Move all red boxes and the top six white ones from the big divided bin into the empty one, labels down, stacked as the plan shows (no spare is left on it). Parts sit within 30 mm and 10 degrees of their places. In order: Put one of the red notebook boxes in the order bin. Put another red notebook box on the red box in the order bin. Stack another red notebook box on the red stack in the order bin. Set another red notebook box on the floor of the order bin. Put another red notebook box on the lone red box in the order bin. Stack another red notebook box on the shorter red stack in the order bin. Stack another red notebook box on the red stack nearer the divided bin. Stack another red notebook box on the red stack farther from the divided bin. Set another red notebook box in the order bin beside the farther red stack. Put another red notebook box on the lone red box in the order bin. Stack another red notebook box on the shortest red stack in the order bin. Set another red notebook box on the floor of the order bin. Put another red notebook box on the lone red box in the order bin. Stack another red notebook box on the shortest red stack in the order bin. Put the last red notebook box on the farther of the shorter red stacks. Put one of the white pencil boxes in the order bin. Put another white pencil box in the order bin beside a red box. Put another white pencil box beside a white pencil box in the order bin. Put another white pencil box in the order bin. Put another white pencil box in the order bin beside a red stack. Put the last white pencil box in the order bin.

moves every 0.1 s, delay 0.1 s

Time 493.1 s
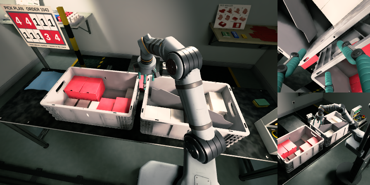C549 R512645399503598519482520404088e531561334 E510549

B502426500
B502426500
B502427500
B502428500
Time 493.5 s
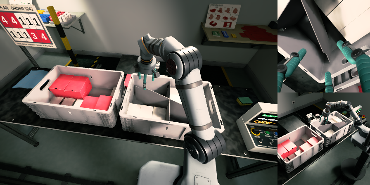C549 R512645399503598519482520404088e532561334 E510549

B502430500
B502432500
B502435500
B502438501
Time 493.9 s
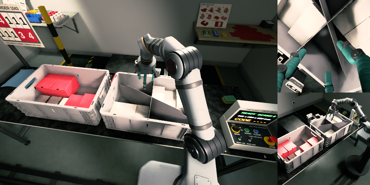C549 R512645399503598519482520404088e532561334 E510549

B502442501
B502445500
B501449500
B501453500
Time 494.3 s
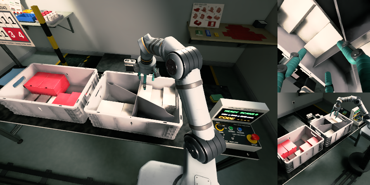C549 R512645399503598519482520404088e533561334 E510549

B502457500
B501462500
B500467500
B501472500
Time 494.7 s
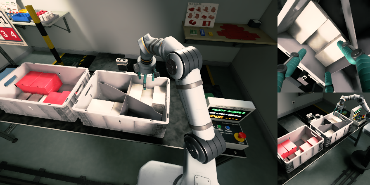C549 R512645399503598519482520404088e533561333 E510549

B501477500
B500482500
B500488500
B501493500
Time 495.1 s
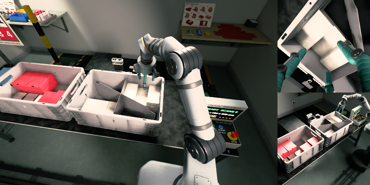C549 R512645399503598519482520404088e534561333 E510549

R499500500
hold
hold
hold
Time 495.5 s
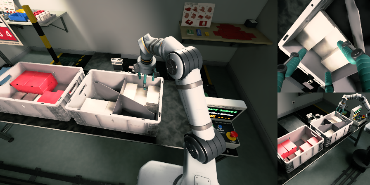C549 R512645399503598519482520404088e536561333 E510549

hold
R503514499501500500500
R507529496502500500500
R510540495503500500500
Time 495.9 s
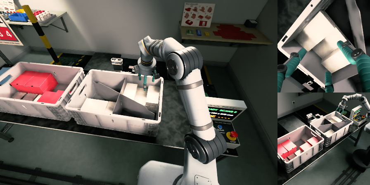C549 R513649399503598520482521404088e536561333 E510549

R511545495503500499500
R510546494503501499500
R508543494503501500500
R506535495504500500500
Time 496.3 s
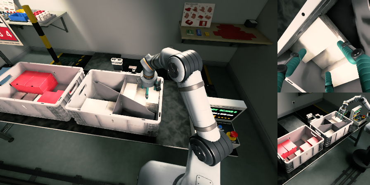C549 R517668397505597525482525405088e537565334 E510549

R504528496504500500500
R501525496504500499500
R500523497504500499500
R500516502
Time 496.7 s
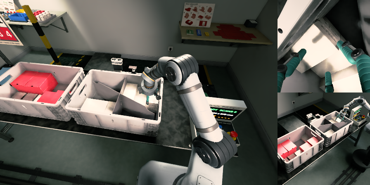C549 R519680395506595531482531407088e536570336 E510549

R502507508501500500500
R502502511
R502501510
R500499509
